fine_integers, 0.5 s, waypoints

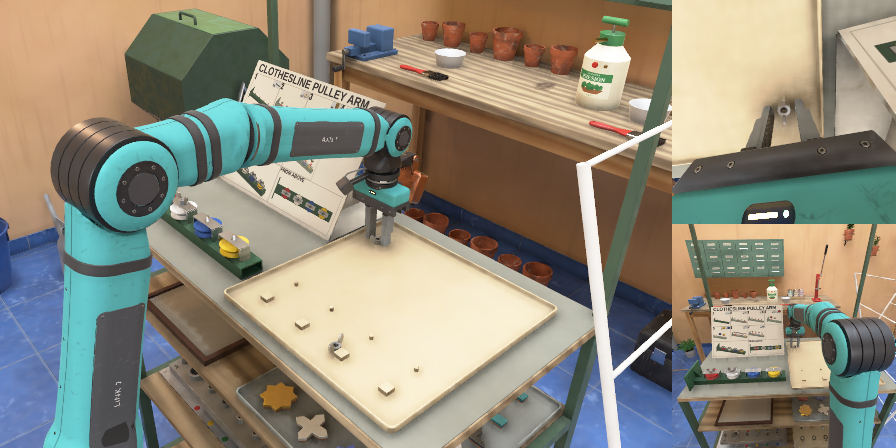R 720 128 21, 0 0 -100, -11 99 0, 30. Camera -21 -685 667, 53 69 -49, 80 -61 2
71975,12770,2051,1701,-31340,35,3023

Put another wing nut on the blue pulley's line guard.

71204,12461,3569,1566,-31404,45,724
